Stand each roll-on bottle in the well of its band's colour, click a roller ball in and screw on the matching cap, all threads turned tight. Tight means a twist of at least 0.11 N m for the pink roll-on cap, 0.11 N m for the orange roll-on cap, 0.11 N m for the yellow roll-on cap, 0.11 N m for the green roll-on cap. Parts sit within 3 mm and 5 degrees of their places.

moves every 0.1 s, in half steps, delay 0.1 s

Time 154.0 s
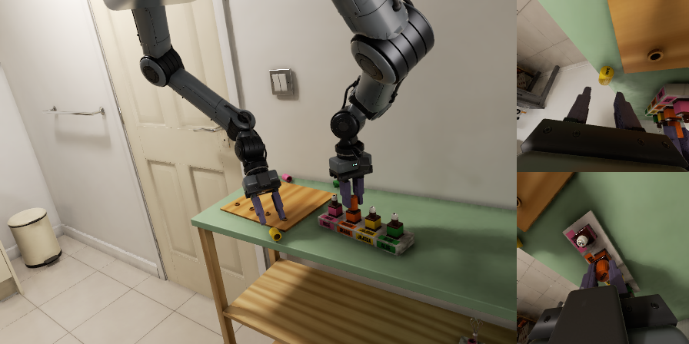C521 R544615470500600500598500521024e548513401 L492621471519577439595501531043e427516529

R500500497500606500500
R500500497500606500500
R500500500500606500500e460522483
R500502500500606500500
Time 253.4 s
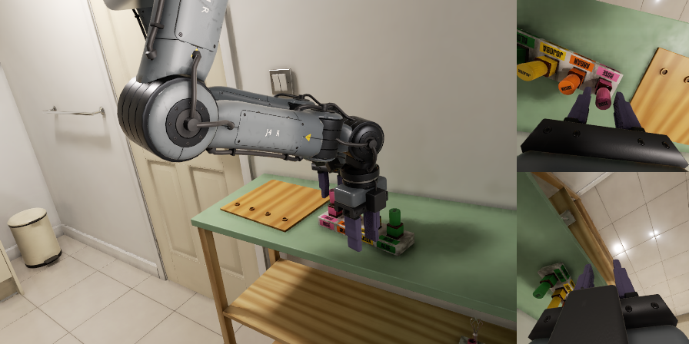C521 R536607411500600500417500444038e469521361 L535614481500600500421501561042e450529479

hold
hold
hold
L500500500500500500485
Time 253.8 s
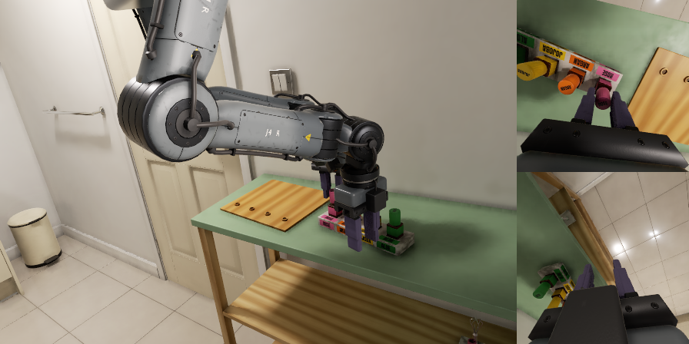C521 R536607411500600500417500444038e469521361 L535614481500600500421501561030e450529479

hold
hold
hold
L500500500500508500500
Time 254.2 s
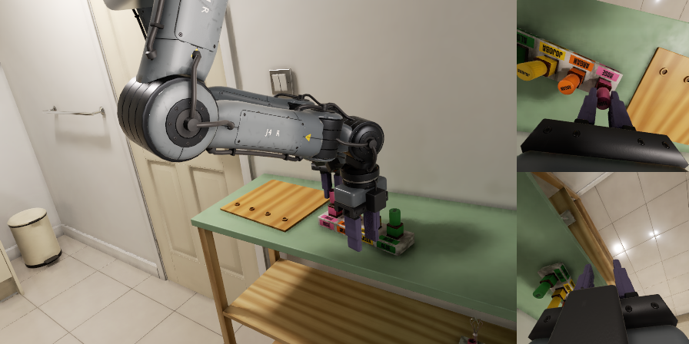C521 R536607411500600500417500444038e469521361 L535614481500600500421501561024e450529479

L500500500500520500500
L500500500500546500500
L500500500500578500500
L499500502500600500500
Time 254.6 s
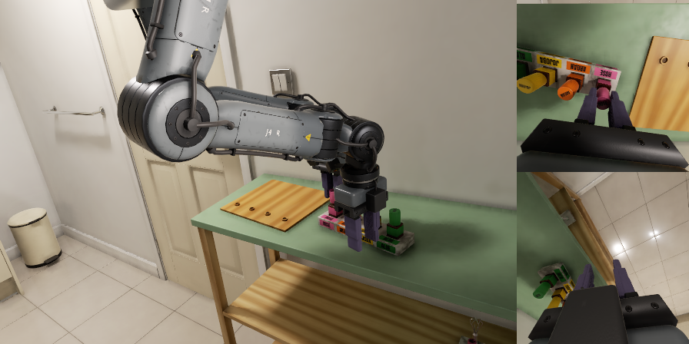C521 R536607411500600500417500444038e469521361 L535614481501600500440501580024e449529481

L500500500500606500500
L500500500500606500500
L500500500500606500500
L500500500500606500500
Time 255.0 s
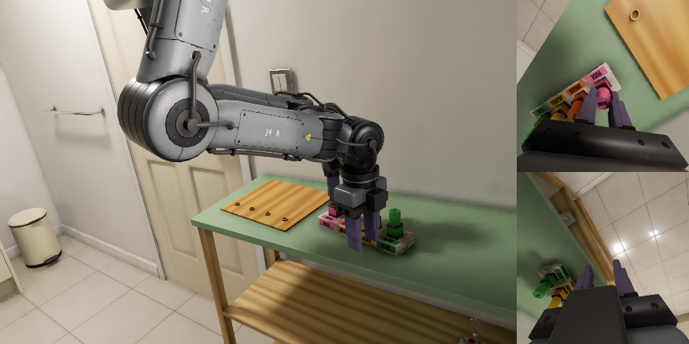C521 R536607411500600500417500444038e469521361 L535614481500600500516500599024e450529489

L500500500500606500500
L500500500500604500500
L500500500500604500500
L500500500500606500500
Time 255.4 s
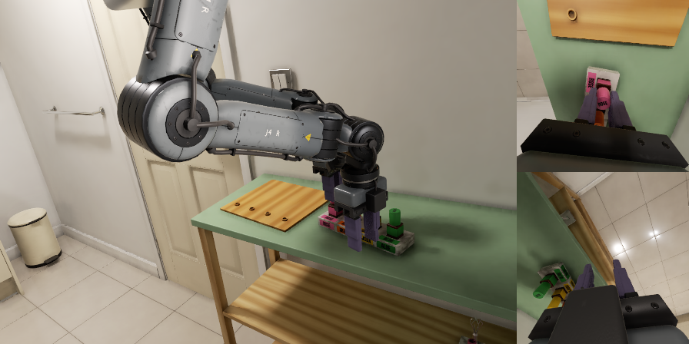C521 R536607411500600500417500444038e469521361 L535615481500600500588500547024e455527500

L500500500500606500500
L500500500500606500500
L500500500500604500500
L500500500500604500500
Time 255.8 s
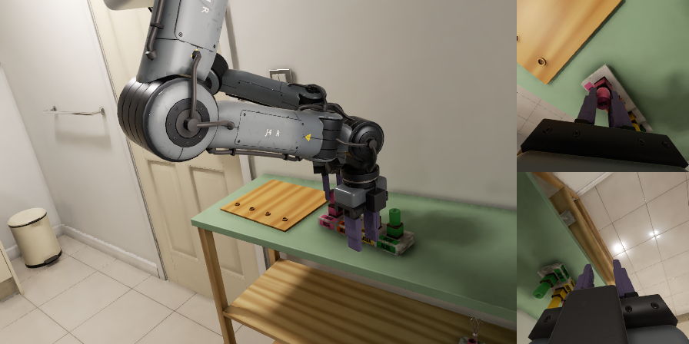C521 R536607411500600500417500444038e469521361 L535615481501600500597500477024e461524507

L500500500500606500500
L500500500500606500500
L500500500500604500500
L500500500500606500500
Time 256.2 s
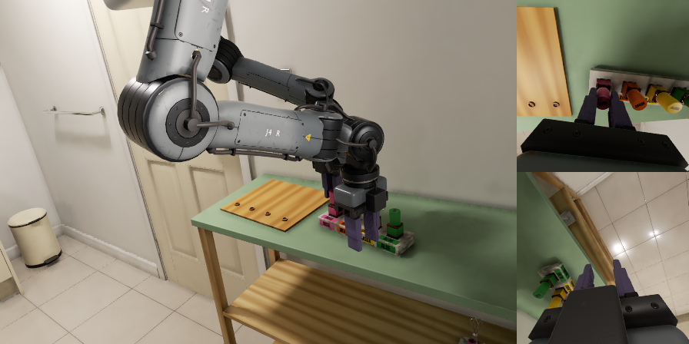C521 R536607411500600500417500444038e469521361 L535615481501600500551500414024e470518516

L500500500500606500500
L500500500500606500500
L500500500500606500500e533474513
L500500500500606500500
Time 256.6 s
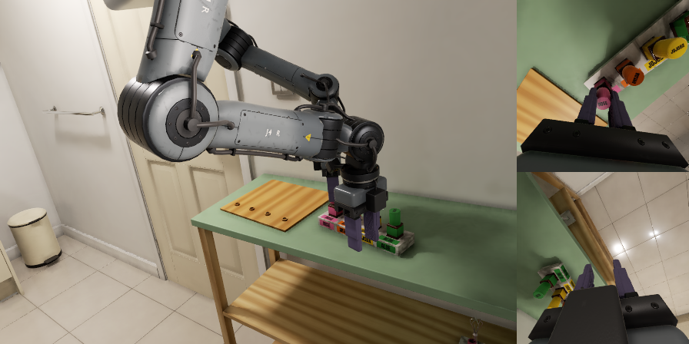C521 R536607411500600500417500444038e469521361 L535615481501600500462500407024e481510522

L500500500500606500500
L500500500500606500500
L500500500502606501500
L500500500502590501500
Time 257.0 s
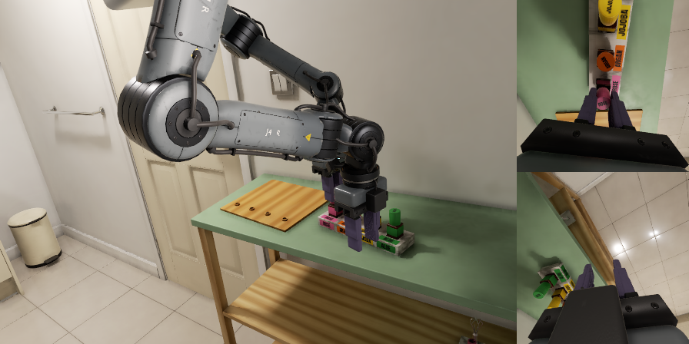C521 R536607411500600500417500444038e469521361 L535615481501600499411500455024e487505524

L500500500500558500500
L499500502500530500514
L500500500500512500500
hold
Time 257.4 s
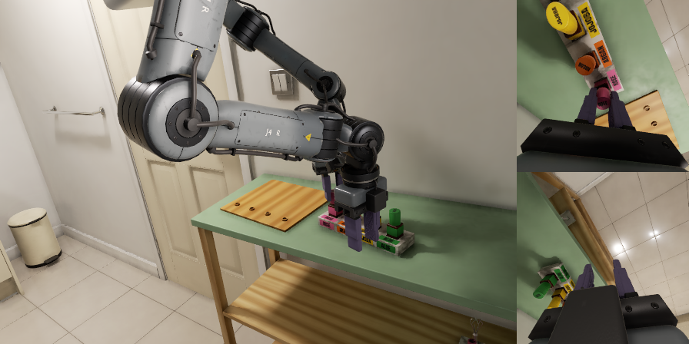C521 R536607411500600500417500444038e469521361 L535615481500600499400500492024e492501524

hold
hold
L500500500
hold
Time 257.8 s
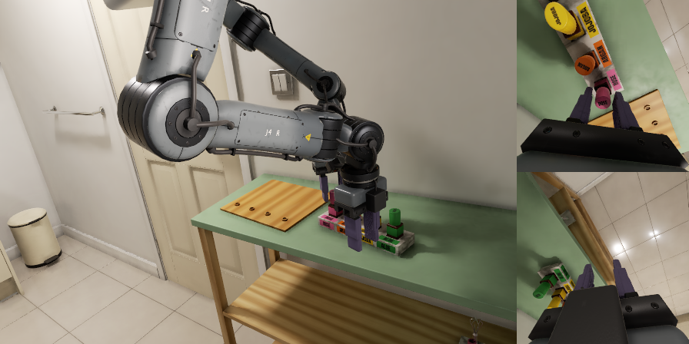C521 R536607411500600500417500444038e469521361 L535615481500600499400500492038e492501524

hold
L500500500500486500500
L500500500500468500500
L500500500500436500500e474524497
L500500500500408500500
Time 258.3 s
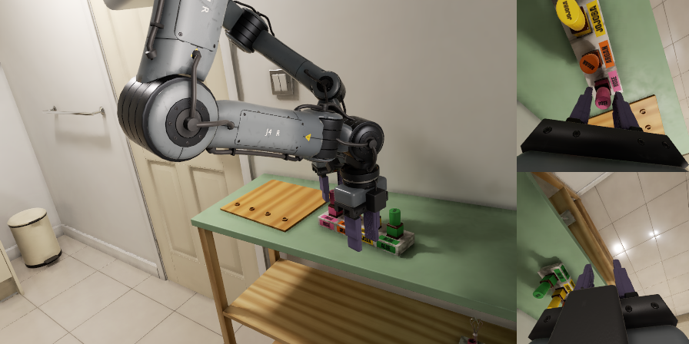C521 R536607411500600500417500444038e469521361 L535615481500600499403500475038e491502524

L497500500500396500500
L500500500500394500500
L500500500499394502500
L500502500500394500500
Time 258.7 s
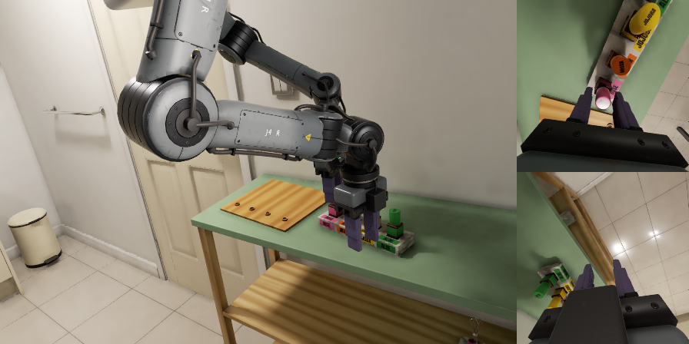C521 R536607411500600500417500444038e469521361 L535615481500600499450500413038e483508523

L500502500502394501500
L498500499500394500500
L500500500500394500500e457532477
L499500502500394500500
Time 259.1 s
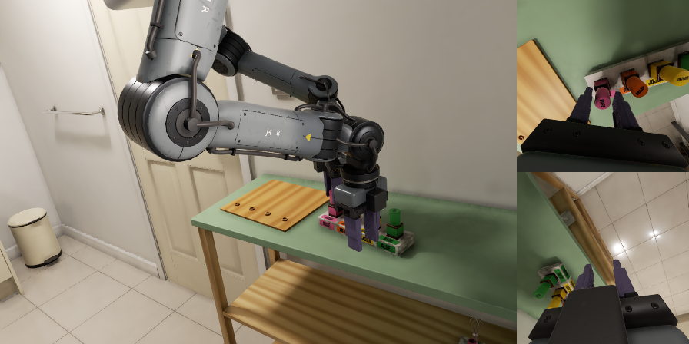C521 R536607411500600500417500444038e469521361 L535615481500600499529499404038e476514519

L500500500500394500500
L501500498500394500500
L501500498500394500500
L501500498500394500500
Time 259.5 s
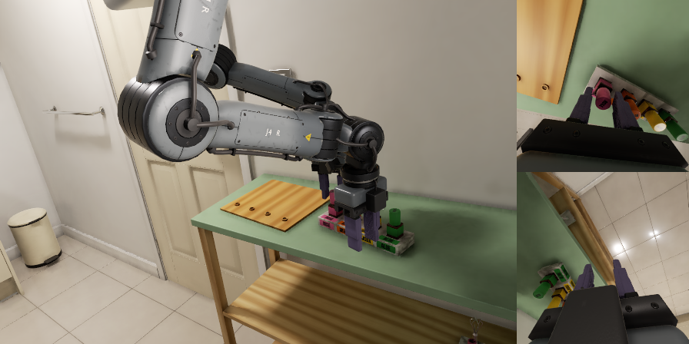C521 R536607411500600500417500444038e469521361 L535615481500600499590499456038e467521513

L500500500502394501500
L498500499502396501500e459522452
L500500500500396500500
L500502500500394500500
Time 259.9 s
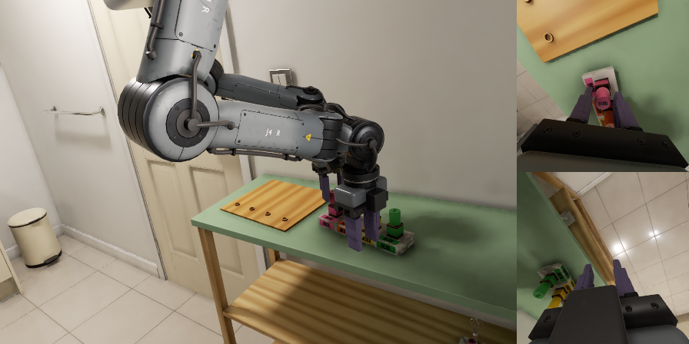C521 R536607411500600500417500444038e469521361 L535615481500600499594501535038e458526503

L502500501501394498500
L501500498503396500500
L500500497500394500500
L501500498500394500500
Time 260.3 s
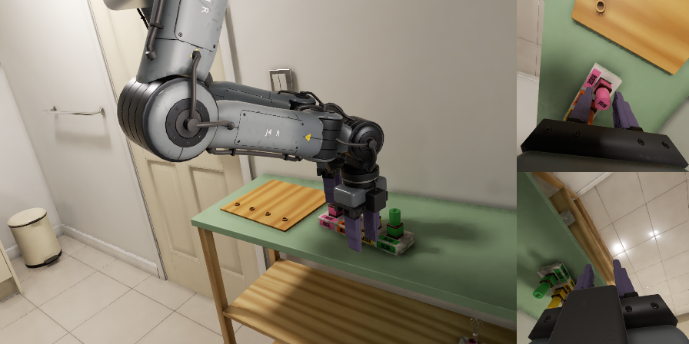C521 R536607411500600500417500444038e469521361 L535615481500600499539501592038e452529494

L500500500502396501500
L502500501503396500492
L500500500501394498500
L500500500500400500500
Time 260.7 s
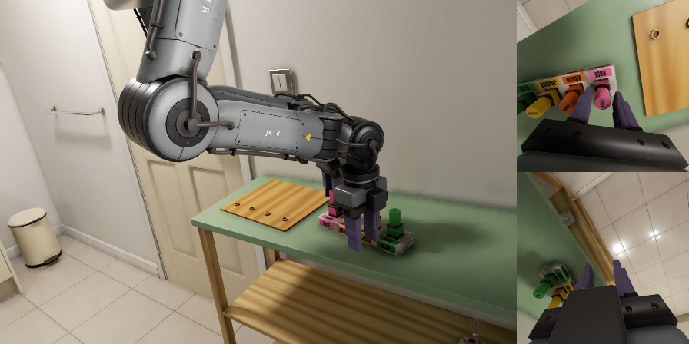C521 R536607411500600500417500444038e469521361 L535615481500600500459500591038e450529485

L500500500500428500500
L501498498502458501500
L499500502502480501500
L500500500
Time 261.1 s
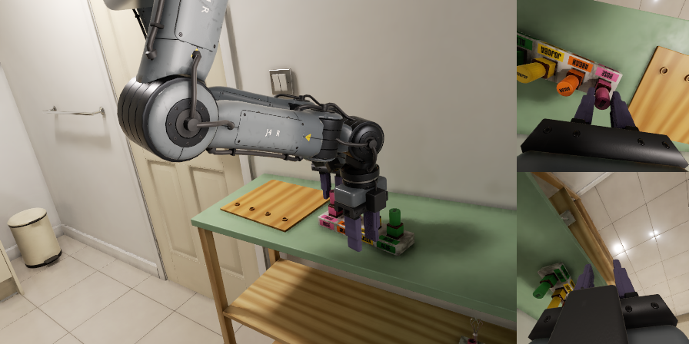C521 R536607411500600500417500444038e469521361 L535615481500600499421500562030e450529479

hold
L500500500500502500485
hold
hold
hold
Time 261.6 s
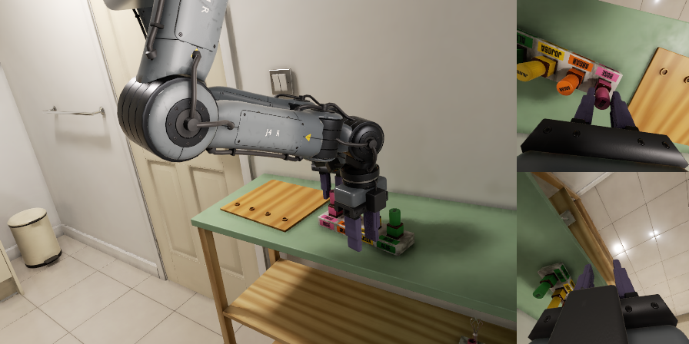C521 R536607411500600500417500444038e469521361 L535615481500600500421500561030e450529479

hold
hold
L500500500500502500500
L500500500500512500500
L500500500500530500500
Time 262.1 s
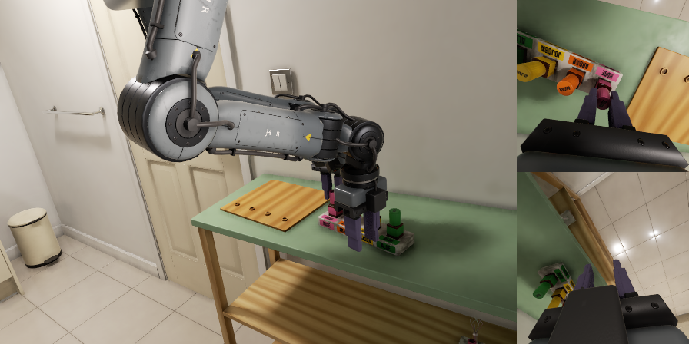C521 R536607411500600500417500444038e469521361 L535615481500600500423500564024e450529479

L500500500500564500500
L500500500500592500500
L500500500498604499500
L500500500498606499500
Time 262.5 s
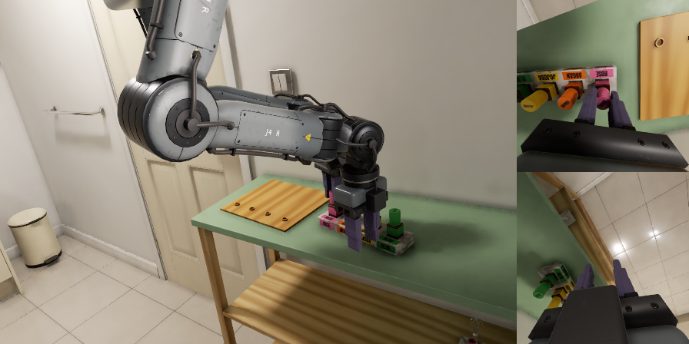C521 R536607411500600500417500444038e469521361 L535615481500600500466500594024e450529484

L501500498500606500500
L501500498500606500500
L500500500500606500500
L500500500498604499500
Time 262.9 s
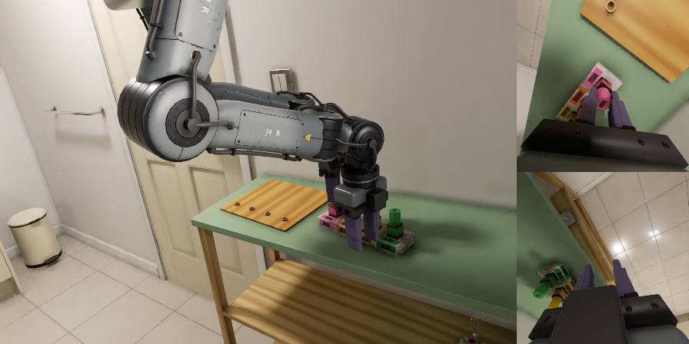C521 R536607411500600500417500444038e469521361 L535615481500600500554499584024e452528494

L500500500499604502500
L501500498500606500500
L500500500500606500500
L500500500499604502500
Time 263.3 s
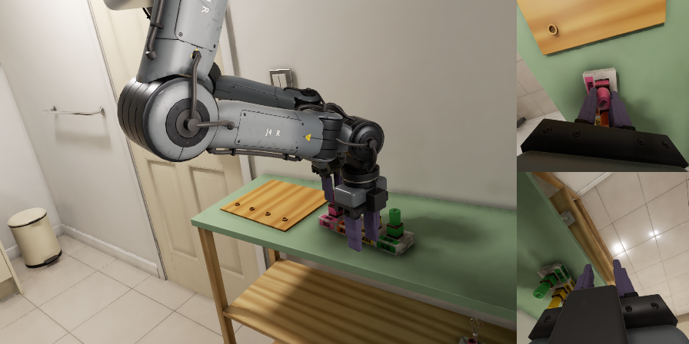C521 R536607411500600500417500444038e469521361 L535615481501600500596499528024e457527502

L500500500499604502500
L500500500500606500500
L498500499500606500500
L500500500500606500500
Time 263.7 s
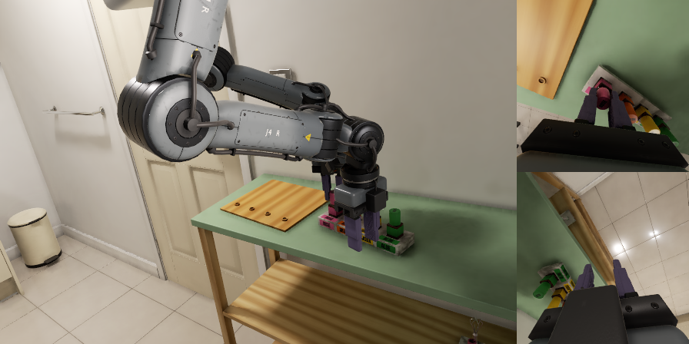C521 R536607411500600500417500444038e469521361 L535615481501600500581499441024e468520513

L500500500500606500500
L500500500500604500500
L500500500500604500500
L500500500500606500500
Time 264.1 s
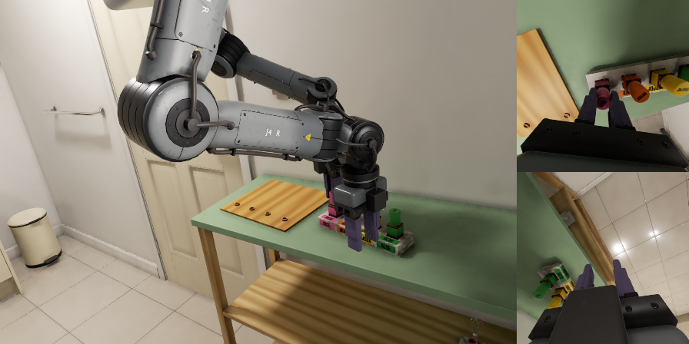C521 R536607411500600500417500444038e469521361 L535616481500600499523499403024e474515518

L499500502500606500500
L499500502500606500500e531474512
L500500500501606498500
L500500500501606498500
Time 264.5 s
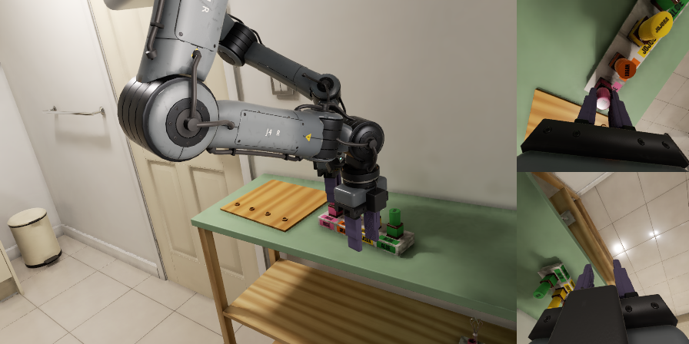C521 R536607411500600500417500444038e469521361 L535616481500600499444499417024e482509522

L500500500500606500500
L502500501502600501500
L502500501501574498500
L500500500501544498514
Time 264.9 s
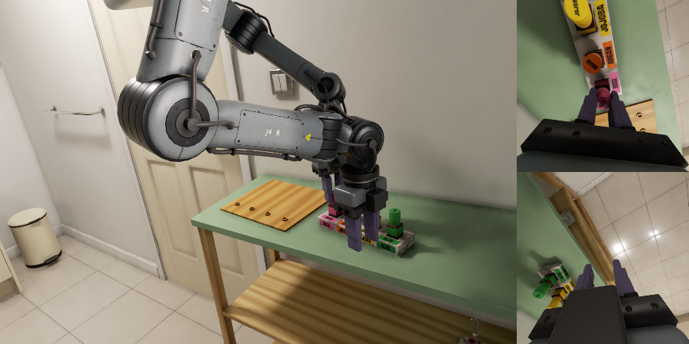C521 R536607411500600500417500444038e469521361 L535616481500600499402500479024e490502523

L502500501500520500500
L502500501500506500500
hold
hold
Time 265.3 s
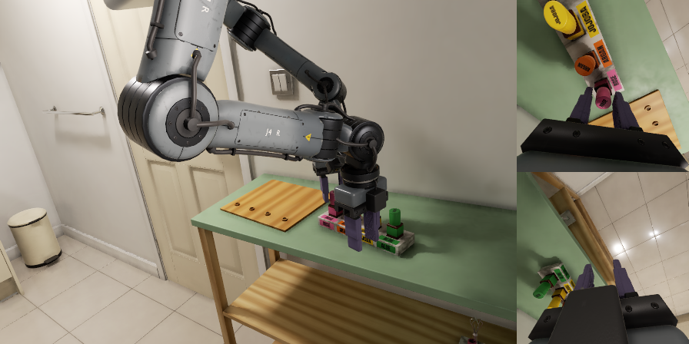C521 R536607411500600500417500444038e469521361 L535616481500600499400500493038e492500523

hold
L500500500500478500500
L498500499500450500500
L498500499500422500500
L500500500500402500500
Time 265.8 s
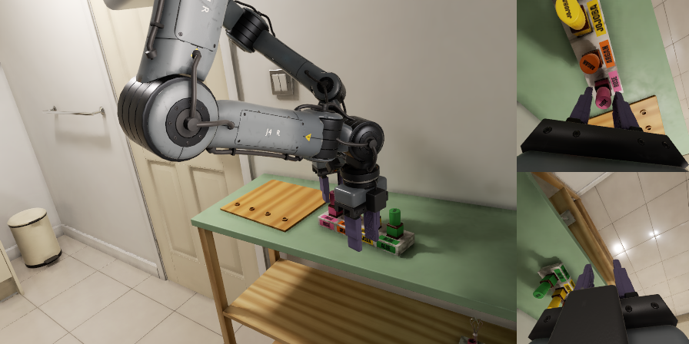C521 R536607411500600500417500444038e469521361 L535616481500600499403500475038e491502524

L500500500500394500500e461534492
L500502500500392500500
L497502500500392500500
L500500500500392500500
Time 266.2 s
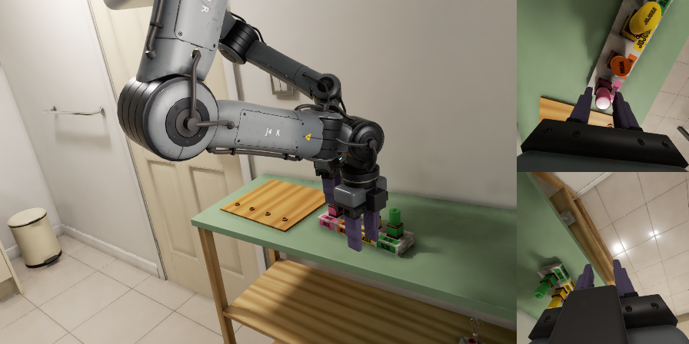C521 R536607411500600500417500444038e469520361 L535616481500600499450500414038e483509522

L500500500500392500500
L500500500500392500500
L500500500500392500500
L500500500500394500500e458532469
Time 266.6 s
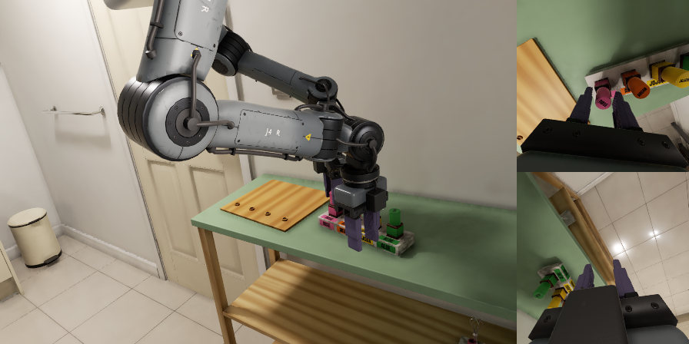C521 R536607411500600500417500444038e469520361 L535616481500600500540499408038e473517517

L501500498500394500500
L498502499500392500500
L501500498500392500500
L500500500500392500500
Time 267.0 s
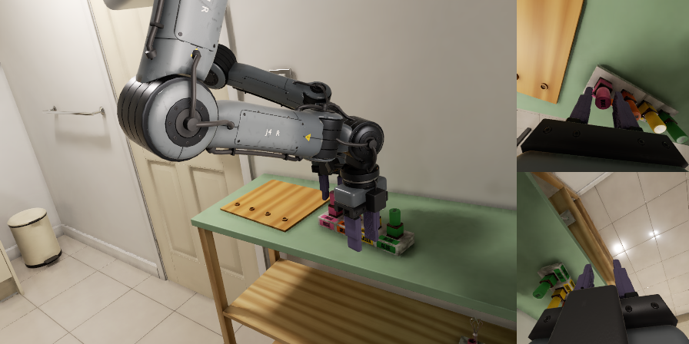C521 R536607411500600500417500444038e469521361 L535616481500600499591499458038e466522511

L501500498500392500500
L500500500500392500500
L500500500500392500500
L500500500502394501500
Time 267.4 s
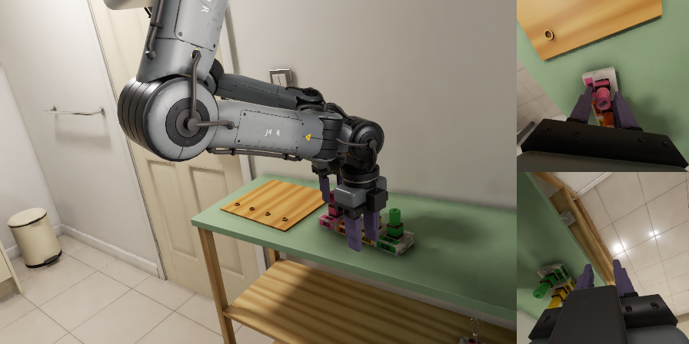C521 R536607411500600500417500444038e469521361 L535616481500600499592500539038e457526502

L501500498502394501500
L500500500500392500500
L500500500501392498500
L500500500503394500492
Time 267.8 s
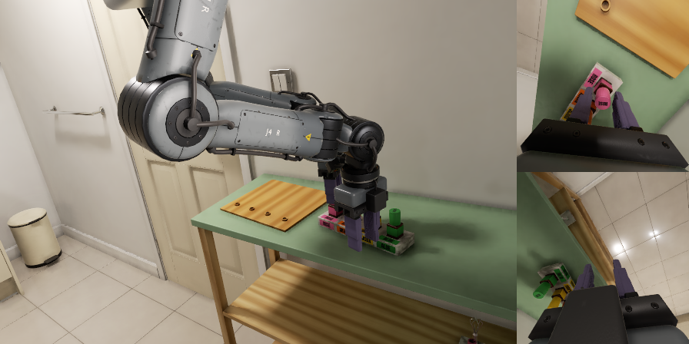C521 R536607411500600500417500444038e469521361 L535616481500600499523501597038e451529490

L501500498502394501500
L501500498500396500500
L500500500501416498500
L499500502501442498500
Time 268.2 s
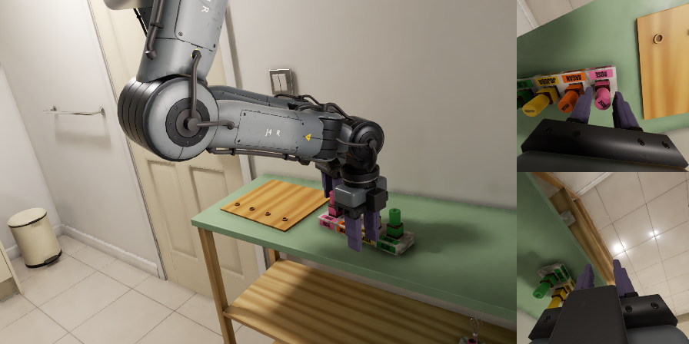C521 R536607411500600500417500444038e469521361 L535616481500600499454501589038e450529483

L502500501500470500500
hold
hold
L500500500502502501485
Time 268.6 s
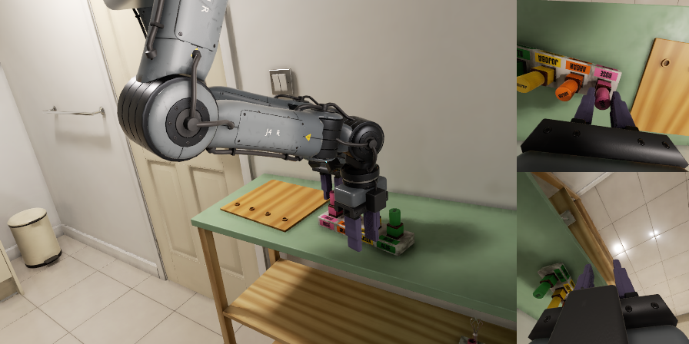C521 R536607411500600500417500444038e469521361 L535616481500600499431501572030e450529481

hold
L500500500500500500500
hold
L500500500500504500500
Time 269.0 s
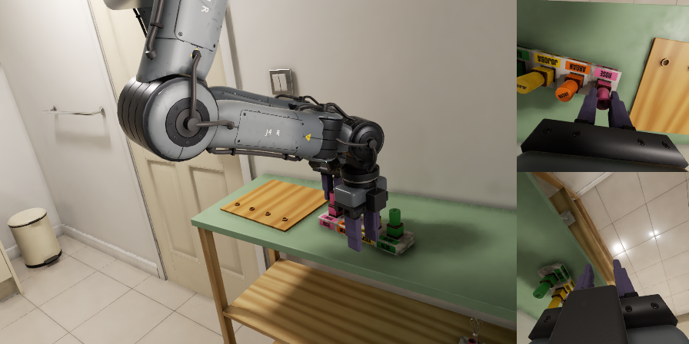C521 R536607411500600500417500444038e469521361 L535616481500600500431500573024e450529481

L500500500500522500500
L500500500500546500500
L500500500500576500500
L500500500498598499500
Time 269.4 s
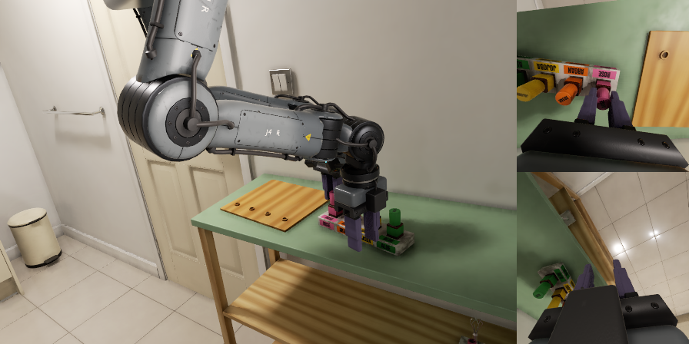C521 R536607411500600500417500444038e469521361 L535616481500600500452500588024e450529485

L500500500498606499500
L500500500500608500500
L500500500500608500500
L500500500500608500500
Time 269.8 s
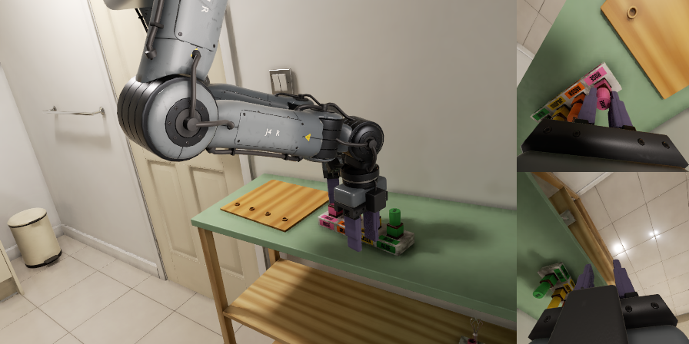C521 R536607411500600500417500444038e469521361 L535616481500600500521500598024e451529491

L500500500500608500500
L501500498500608500500
L501500498500608500500
L500500500499606502500
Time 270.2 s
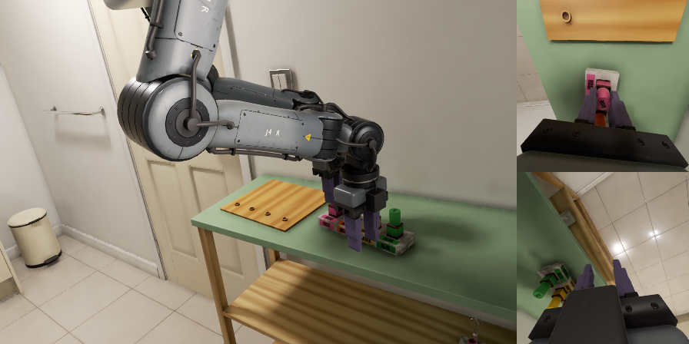C521 R536607411500600500417500444038e469521361 L535616481501600500587499550024e456527501

L500500500499606502500
L500500500500608500500
L500500500500608500500
L500500500499608502500
